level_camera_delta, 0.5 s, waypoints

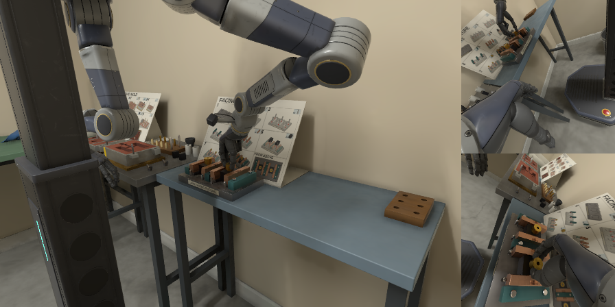R -17 302 855, -1 100 0, -44 0 90, 19, tips 14 30 124, 23 63 125, 6 65 125, -10 42 56, -22 42 51. L -478 366 887, 0 100 0, -100 0 -1, 96, tips 15 12 123, 21 -106 124, 4 -106 125, -13 -107 122, -28 -104 102. Base. Camera 1203, -1 30 96, 100 4 0

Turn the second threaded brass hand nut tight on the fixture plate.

R499501501499588499485t503517495i499494498m500490496r500500500l500500500 L499500500 B500500500
